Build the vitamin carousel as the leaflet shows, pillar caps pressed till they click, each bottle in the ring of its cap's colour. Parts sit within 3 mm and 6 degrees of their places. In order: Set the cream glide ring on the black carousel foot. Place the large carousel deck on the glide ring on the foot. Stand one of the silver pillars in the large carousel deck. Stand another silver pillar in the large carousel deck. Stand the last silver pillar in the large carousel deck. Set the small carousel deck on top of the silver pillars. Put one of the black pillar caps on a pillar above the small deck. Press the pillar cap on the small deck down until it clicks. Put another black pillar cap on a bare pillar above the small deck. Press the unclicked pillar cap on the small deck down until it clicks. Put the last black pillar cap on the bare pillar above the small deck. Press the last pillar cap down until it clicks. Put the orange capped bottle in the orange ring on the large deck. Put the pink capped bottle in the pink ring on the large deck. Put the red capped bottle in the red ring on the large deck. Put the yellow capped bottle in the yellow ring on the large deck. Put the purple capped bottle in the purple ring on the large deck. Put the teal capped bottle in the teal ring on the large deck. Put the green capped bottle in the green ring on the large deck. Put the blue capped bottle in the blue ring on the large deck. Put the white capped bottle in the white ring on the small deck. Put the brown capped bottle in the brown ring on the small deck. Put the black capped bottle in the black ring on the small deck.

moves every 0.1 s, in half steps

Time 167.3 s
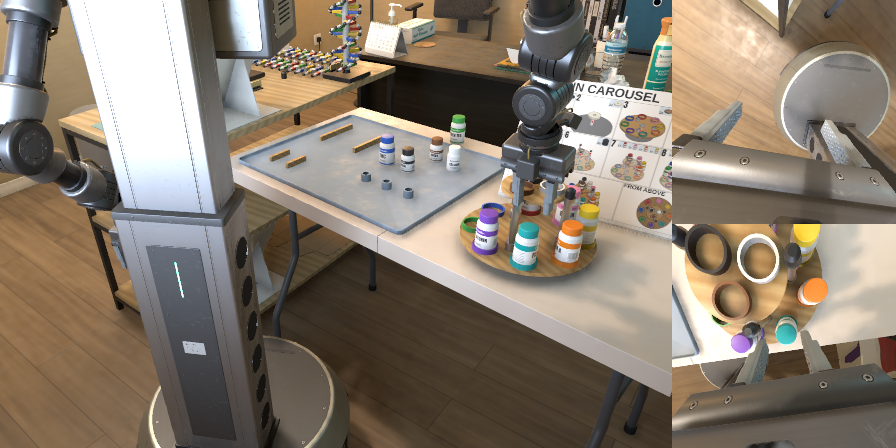C531 R586624470511598514574501433046e559501434 L374699535504600508595499469110e354590479

R506442594503508499500
R507472618503508499500
R509498633503508499500
R506510634503508499500e575536576
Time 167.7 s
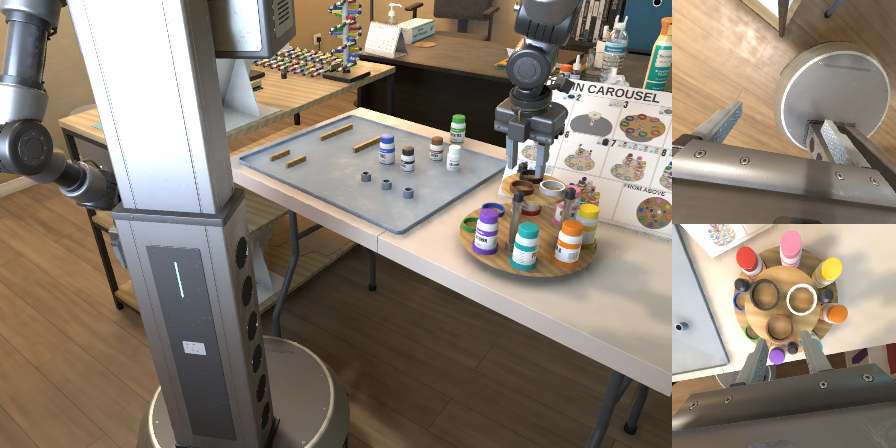C531 R587614491513598514571501429046e567497443 L374699535504600508595498470110e354590479

R505516631501508496500e576544587
R504516629501508496504e571546594
R504518629503508497500e568542605
R504518629503510499500e561542611
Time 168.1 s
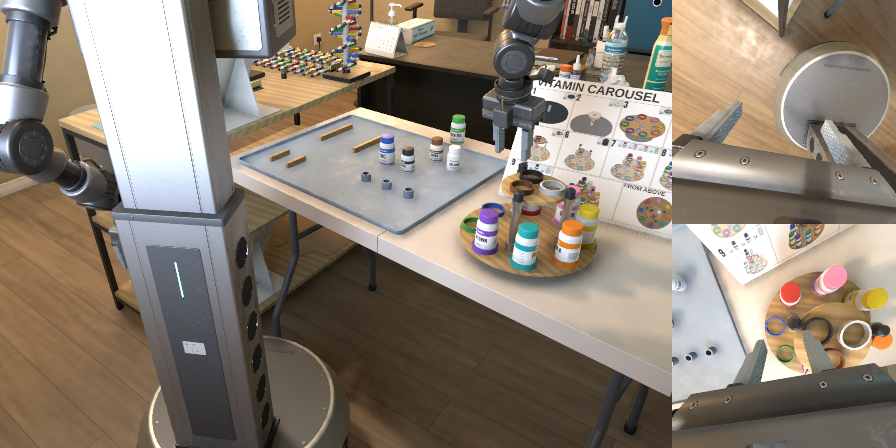C531 R588618516516598515567501425050e581506460 L374699535504600508595498469110e354590479

R504518629503510499500e555544614
R503516631501508496500
R502518628501508496500
R502518628501508496500
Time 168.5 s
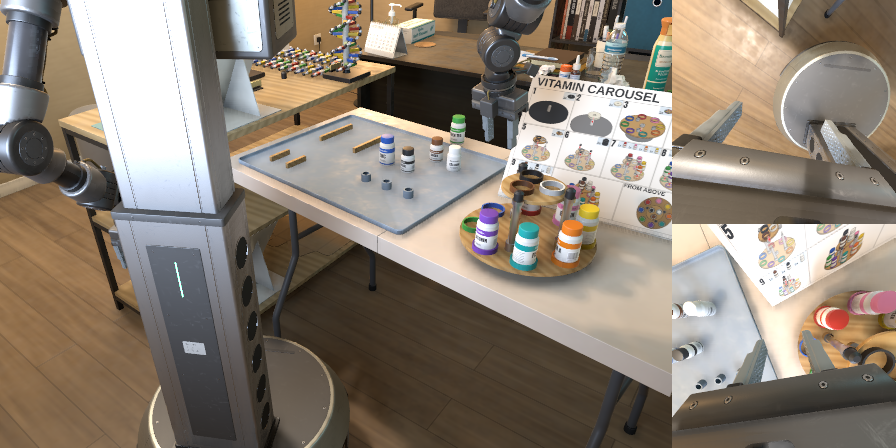C531 R589621540518597515562501422050e590513483 L374699535504600508595499469110e354590479

R502518628503508499500
R501518630503508499500
R500518628501508496500
R498518627501508496500e493528630
